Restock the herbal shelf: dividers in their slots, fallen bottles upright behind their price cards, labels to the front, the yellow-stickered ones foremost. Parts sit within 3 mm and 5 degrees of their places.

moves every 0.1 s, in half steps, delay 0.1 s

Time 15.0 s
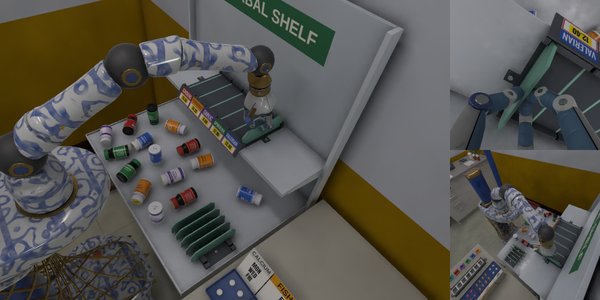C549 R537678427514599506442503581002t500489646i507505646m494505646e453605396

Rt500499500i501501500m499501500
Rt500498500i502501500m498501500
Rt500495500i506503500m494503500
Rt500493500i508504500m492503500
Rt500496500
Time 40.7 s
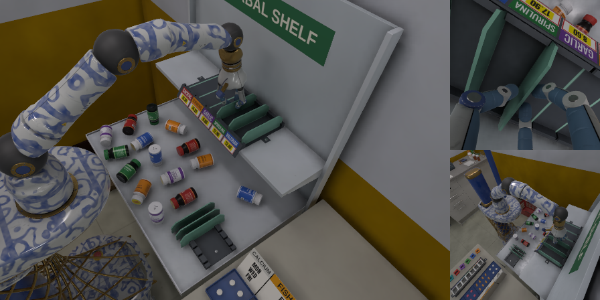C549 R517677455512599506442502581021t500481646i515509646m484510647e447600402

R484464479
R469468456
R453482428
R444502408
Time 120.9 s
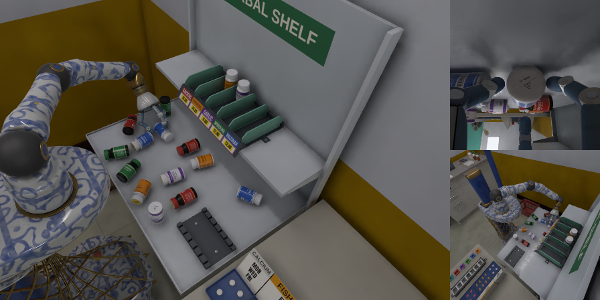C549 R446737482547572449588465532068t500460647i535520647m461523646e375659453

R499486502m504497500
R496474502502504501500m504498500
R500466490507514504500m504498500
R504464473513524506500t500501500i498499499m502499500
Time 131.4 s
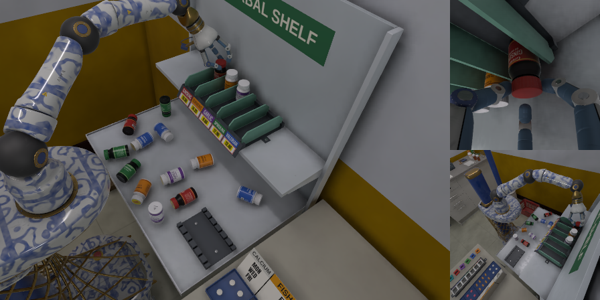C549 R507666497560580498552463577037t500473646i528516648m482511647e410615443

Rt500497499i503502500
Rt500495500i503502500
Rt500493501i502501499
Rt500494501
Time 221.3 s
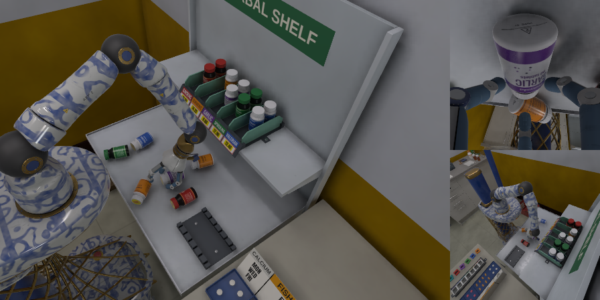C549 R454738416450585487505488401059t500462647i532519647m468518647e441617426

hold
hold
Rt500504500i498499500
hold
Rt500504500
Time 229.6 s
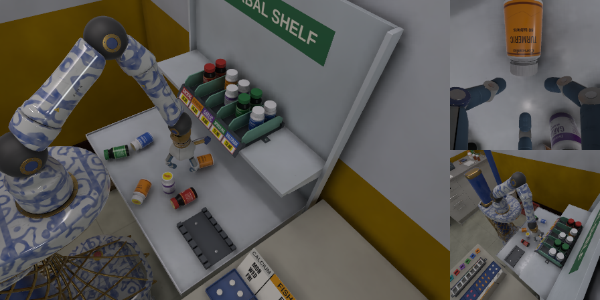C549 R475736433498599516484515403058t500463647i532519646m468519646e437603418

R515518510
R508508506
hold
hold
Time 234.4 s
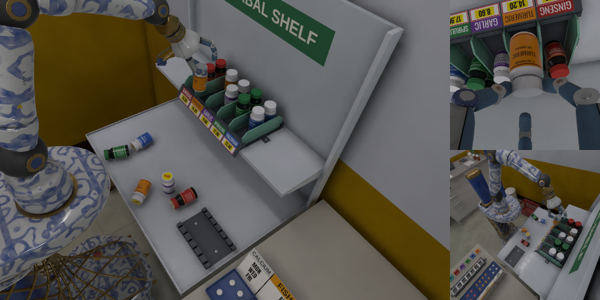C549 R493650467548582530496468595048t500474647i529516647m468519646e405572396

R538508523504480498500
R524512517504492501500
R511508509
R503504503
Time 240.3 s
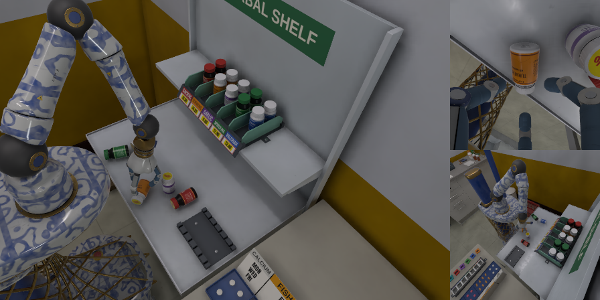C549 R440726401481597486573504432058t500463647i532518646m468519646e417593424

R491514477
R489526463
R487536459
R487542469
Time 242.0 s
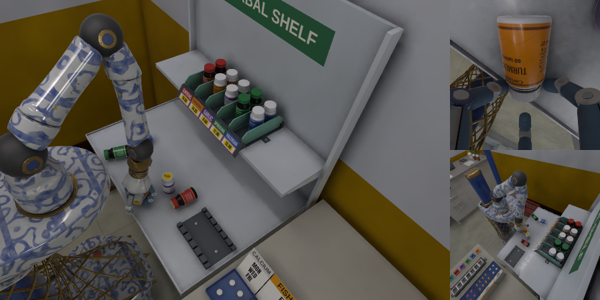C549 R435740392481597486573505432053t500468647i530517647m468519646e434601420

Rt500504500i497498500
Rt500504499i497498499
Rt500505499i496498499
Rt500506498
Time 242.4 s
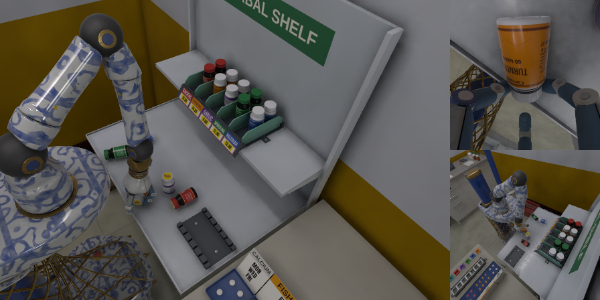C549 R435740392481597486573505432049t500472647i528516648m468519646e434601420

Rt500506498i496497499
Ri497496499
R500496500i498495499
R500484500
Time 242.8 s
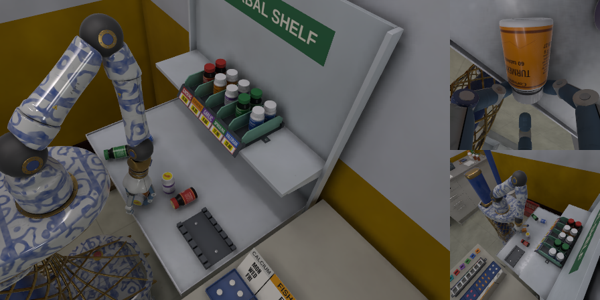C549 R435740392481597486573505432048t500474646i527518647m468519646e434601420

R502470501500498500500
R505446512498488499500
R511426524497478497500
R520414542495464493500
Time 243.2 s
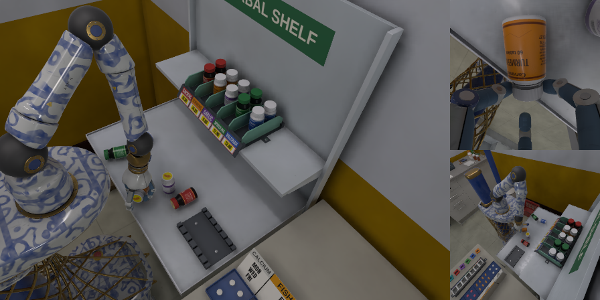C549 R436733393482597485576504435048t500474646i528517648m468519646e426595421

R528406557494452492500
R534402566492446491500
R540406569490446490500e402474490
R545412571490446490500
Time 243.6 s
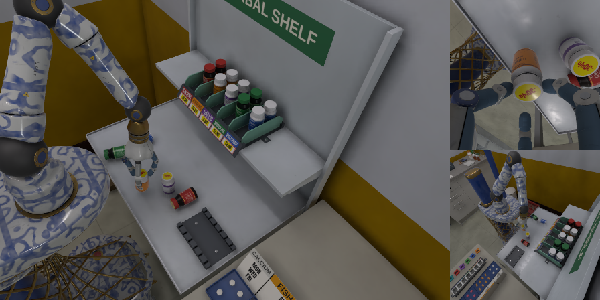C549 R443712404494597477593498464048t500475646i528517648m468519646e400584421

R549412573489446488500
R550414572490446487500
R553418571493446486500
R556418574493446486500
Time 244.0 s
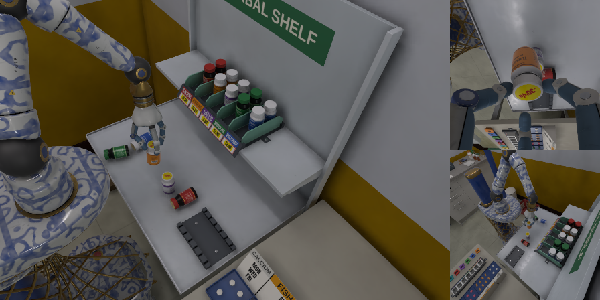C549 R454693419512595472599488504048t500475646i528517648m468519646e387580417

R556418574494446485500
R554420576496446486500
R556422574497448485500
R559422574500448484500
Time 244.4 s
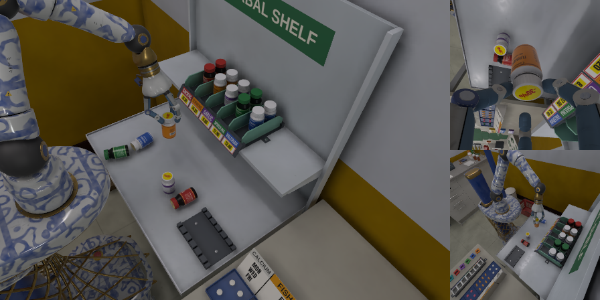C549 R466675435532592477588480543048t500475646i528517648m468519646e386578413

R557422572500446484500e510494488
R558426571503448484500
R557432570504452485500
R553446559503462487500
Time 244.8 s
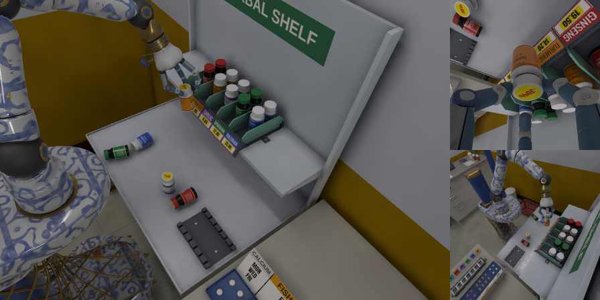C549 R480658452548587493561472574048t500475646i528517648m468519646e388577410

R544466547503472490500
R533488532504484495500
R523504519
R512506510
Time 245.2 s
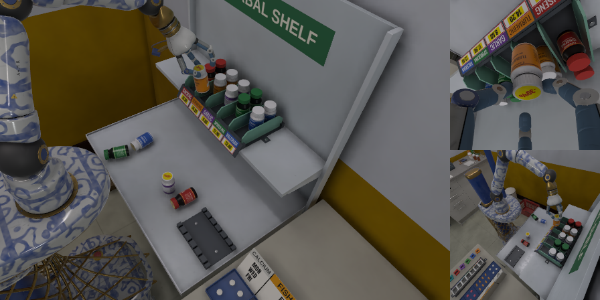C549 R490650463554584505542468585048t500475646i528517648m468519646e394577411

hold
hold
hold
R503506503499500504500
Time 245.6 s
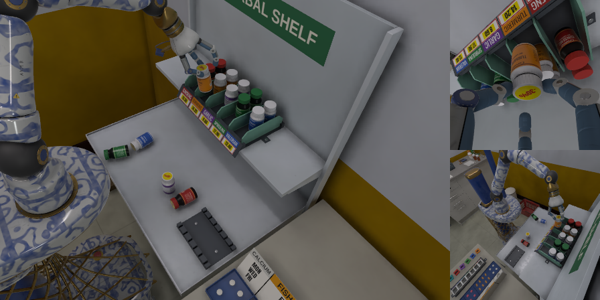C549 R492651464554584506542467585048t500475646i528517648m468519646e395578413

R506516505497502510500
R511524506497504516500
R513528506497504516500
R520534511498504512500
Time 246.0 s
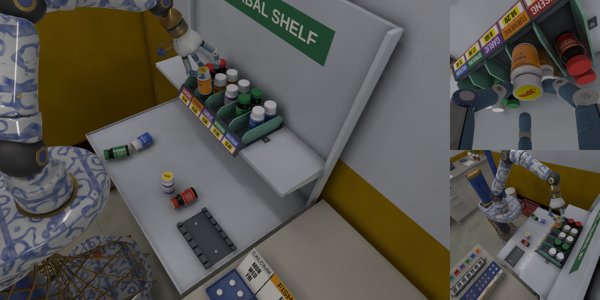C549 R493654465548588504545472585048t500475646i528517648m468519646e399581415

R523540516
R515540513500500503500
R505534504
R500526500
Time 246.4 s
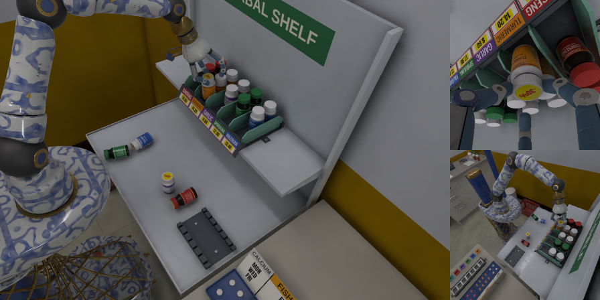C549 R497663468543590502548475584048t500475646i528517648m468519646e405586421

R498516499
hold
hold
hold
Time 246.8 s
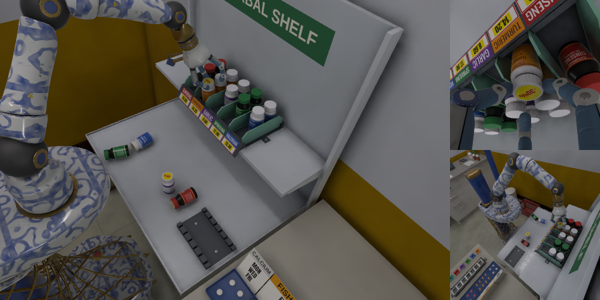C549 R497667468543590502548475584048t500475646i528517648m468519646e406587422

hold
R500500500t500499500i498499500
Rt500499500i499500500
Ri501500500m499501500
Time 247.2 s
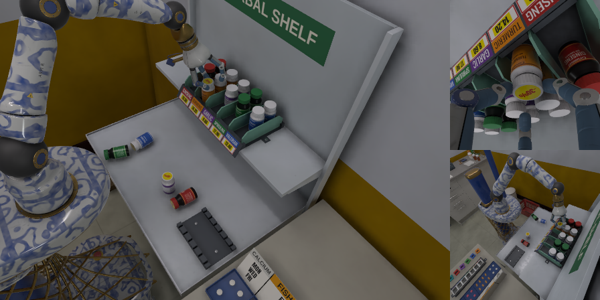C549 R497667468543590502548475584049t500474646i528517648m468519646e406587422

Rt500499500i502501500m498501500
Rt500498500i503501500m497502500
Rt500497500m497502500
Rt500492500i503501499m496502500
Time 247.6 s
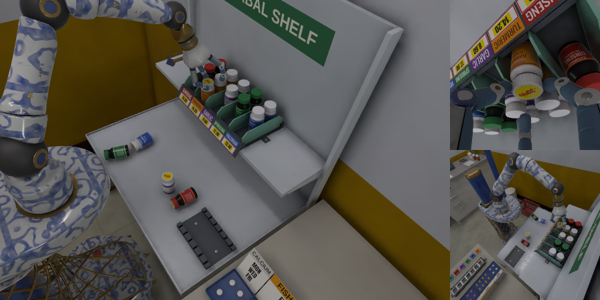C549 R497667468543590502548475584053t500472646i531518648m466520646e406587422

Rt500492500i502501499m498501500
Ri501500499m501500500
R500496500m502498500
R496486499m504498500
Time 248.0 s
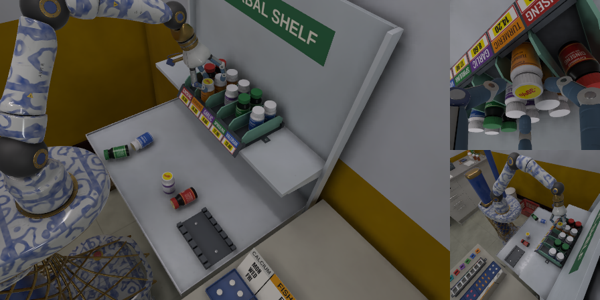C549 R497667468543590502548475584061t500463646i533519647m464521646e406587422

R492474504m503498500
R490468518498492496500
R494468536498480493500
R498476563497466487500
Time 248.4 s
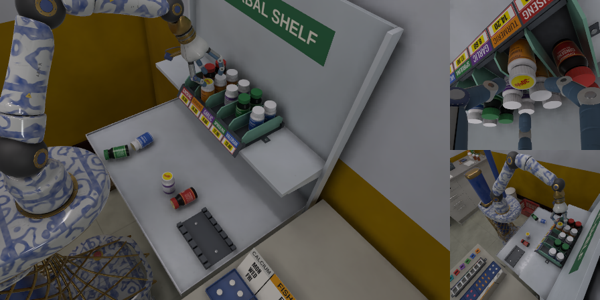C549 R495661471544589504544475586059t500463646i532518647m467519647e405586421

R507484580498456483500
R508492584501454483500
R509494574501458486500
R505494551502470488500
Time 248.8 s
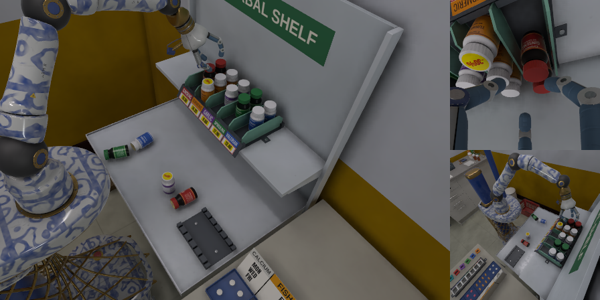C549 R497658488551584518512473596059t500463646i533518647m467519647e406588423

R503496531504482493500
R501498514503492497500
hold
hold
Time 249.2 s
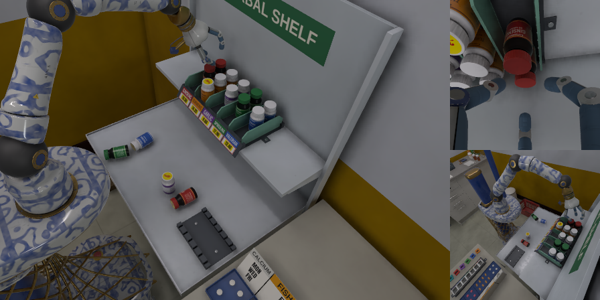C549 R498657494552582524499472596059t500463646i533518647m467519647e408589424

hold
Rt500499500m502499501
hold
Rm502499501
Rm503498501
hold
Rm504498500
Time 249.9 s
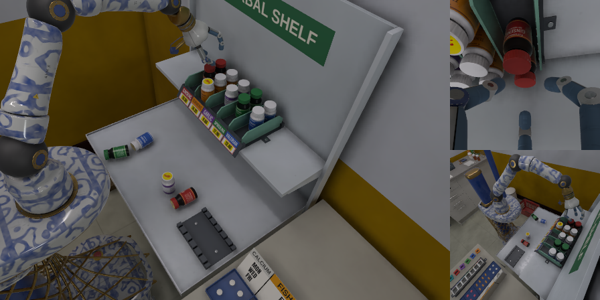C549 R498657494552582525499472596057t500462646i533518647m470517648e408589424

Rm504498500
Rm504498500
Rm504497499
Rm504497499
Rm504497499
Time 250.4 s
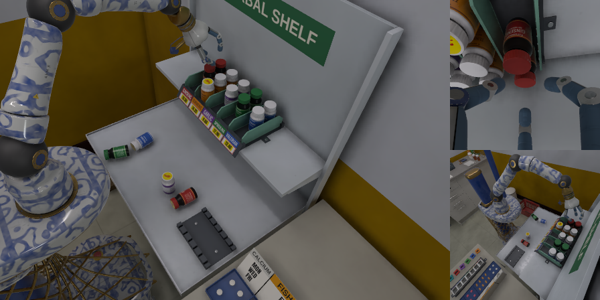C549 R498657494552582525499472596053t500462646i533518647m475514648e408589424

Rm504498500
R503500500m504498500
R510506503
R522514511m502499499
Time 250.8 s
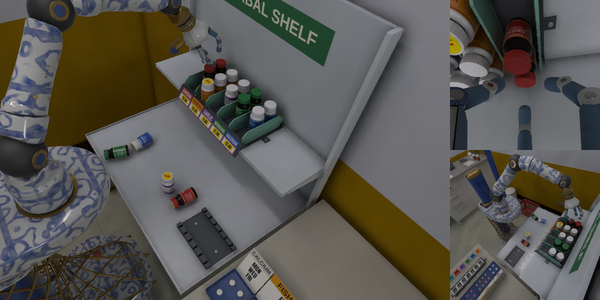C549 R498657494552582525499472596050t500462646i533518647m480511647e408589424

R536526519500498500500
R541536523
R533534517e525536523
R521526509e514524517
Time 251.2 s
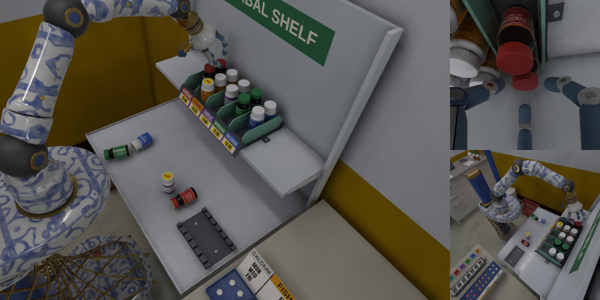C549 R505663498552582525498472596048t500462646i533518647m482510646e414595428

R507512504
hold
hold
R500498500
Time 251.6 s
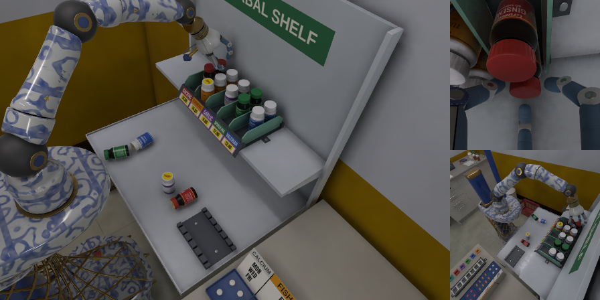C549 R507666499552582525498472596048t500462646i533518647m482510646e416599430

Rt500504500i497498500
hold
Rt500504500i497498500
Rt500504500i497499500
Rt500504500i497499500
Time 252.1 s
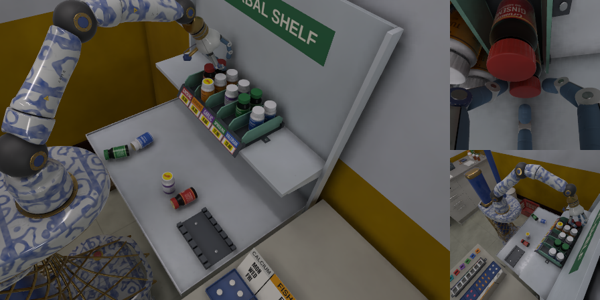C549 R507666499552582525498472596043t500467646i530517647m482510646e416598430

Rt500505500i497498500
Rt500505500i497498500
Rt500505500i497498500
Rt500505500i497498500
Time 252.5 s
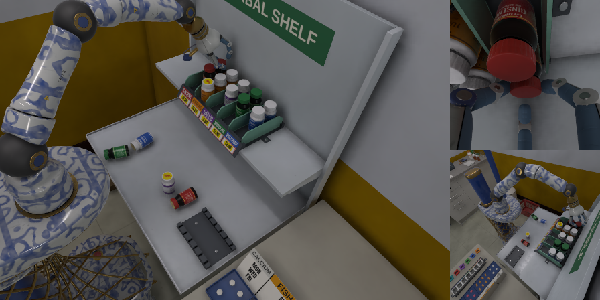C549 R507666499552582525498472596038t500471647i527516647m482510646e416598430

R500500500t500506499i497497500
Ri496496499
Rt500506498i496495498
Rt500505497i496493498
hold
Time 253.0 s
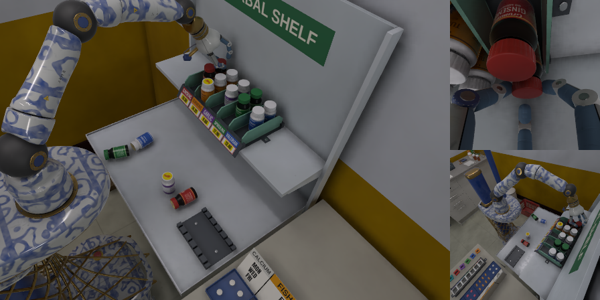C549 R507666499552582525498472596036t500474647i527517648m482510646e416598430

R500496500
R501492498
R502494494506502505500
R505498491511504509500
